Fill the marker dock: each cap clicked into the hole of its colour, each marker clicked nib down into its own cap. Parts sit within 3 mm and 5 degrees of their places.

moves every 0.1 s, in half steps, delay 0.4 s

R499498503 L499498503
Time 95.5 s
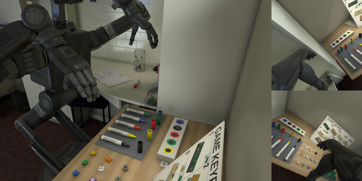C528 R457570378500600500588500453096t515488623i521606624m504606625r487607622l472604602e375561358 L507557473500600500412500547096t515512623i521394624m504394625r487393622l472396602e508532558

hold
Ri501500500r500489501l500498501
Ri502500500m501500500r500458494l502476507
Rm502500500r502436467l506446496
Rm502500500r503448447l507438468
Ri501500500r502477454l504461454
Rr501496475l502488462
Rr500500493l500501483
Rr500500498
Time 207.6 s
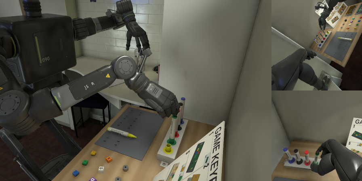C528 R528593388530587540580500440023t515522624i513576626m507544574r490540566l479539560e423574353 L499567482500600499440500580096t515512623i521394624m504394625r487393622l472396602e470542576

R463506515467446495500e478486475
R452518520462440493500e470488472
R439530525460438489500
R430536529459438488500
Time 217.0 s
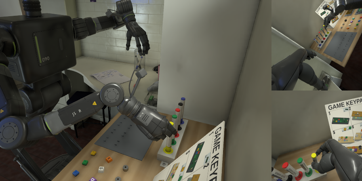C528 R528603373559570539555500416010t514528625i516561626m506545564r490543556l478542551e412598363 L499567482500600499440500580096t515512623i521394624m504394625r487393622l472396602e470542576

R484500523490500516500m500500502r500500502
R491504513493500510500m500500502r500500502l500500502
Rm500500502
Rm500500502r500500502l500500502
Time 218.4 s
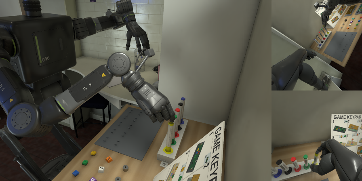C528 R524593379542587527555500416022t515521625i515573625m506544574r490540566l479539559e423588363 L499567482500600499440501580096t515512623i521394624m504394625r487393622l472396602e470542576

R498530496i498502501
hold
Ri497503502
Ri497504502
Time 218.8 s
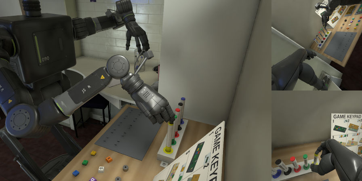C528 R524594378543586527555499416021t515521625i516571625m506544574r490540566l478539560e422589363 L498567483500600499440501580096t515512623i521394624m504394625r487393622l472396602e470542576

hold
R500528500i496504501
R501520502
R501512506i496504500e507494501
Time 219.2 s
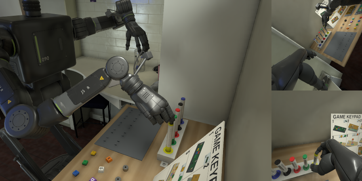C528 R524594378544586526555497416021t515521625i516571625m506544574r490540566l478539560e422589363 L498567483500600499440501580096t515512623i521394624m504394625r487393622l472396602e470542576

R500504504
R499494503
R496486500
R487476499i499501500
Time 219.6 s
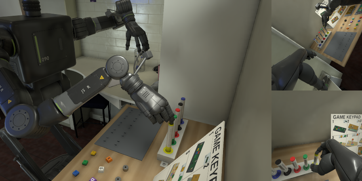C528 R524594379544586526555497416022t515521625i515572626m506544574r490540566l478539560e422589363 L498567483500600499440501580096t515512623i521394624m504394625r487393622l472396602e470542576

R465462500i501498500
R443454500i501497499
R418456498
R401464494
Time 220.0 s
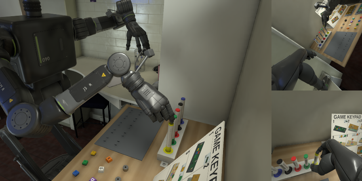C528 R524593379542587527555500416023t515521625i514575626m506544575r490540566l478539560e423587363 L499567482500600499440500580096t515512623i521394624m504394625r487393622l472396602e470542576

R395478497e446512463
R402492496
R425504499
R451508498
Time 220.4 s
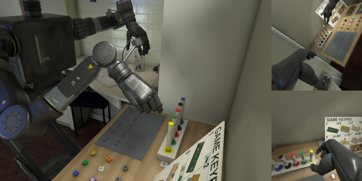C528 R512584379542587527555500416022t515521625i515572625m506544575r490540566l478539560e420587359 L499567482500600499440501580096t515512623i521394624m504394625r487393622l472396602e470542576

R476506500
hold
hold
hold
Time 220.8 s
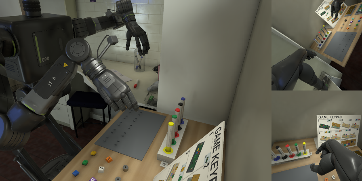C528 R495583379542586527554500416022t515521625i515572625m506544575r490540566l478539560e409590353 L498567482500600499440501580096t515512623i521394624m504394625r487393622l472396602e470542576

hold
hold
hold
hold
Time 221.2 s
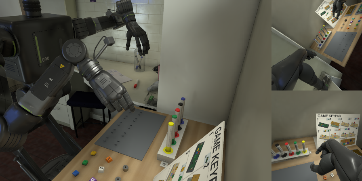C528 R493584379542587527555500416022t515521625i515572625m506544575r490540566l478539560e407591353 L499567482500600499440501580096t515512623i521394624m504394625r487393622l472396602e470542576

hold
hold
hold
hold
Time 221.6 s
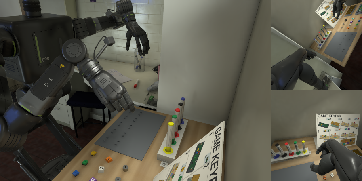C528 R493584379542587527555500416022t515521625i515572625m506544575r490540566l478539560e407591353 L499567482500600499440501580096t515512623i521394624m504394625r487393622l472396602e470542576

hold
hold
hold
hold
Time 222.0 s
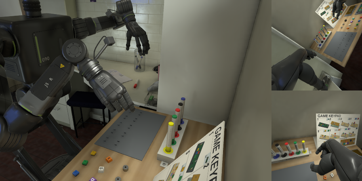C528 R493584379542587527555500416022t515521625i515572625m506544575r490540566l478539560e407591353 L499567482500600499440501580096t515512623i521394624m504394625r487393622l472396602e470542576

done
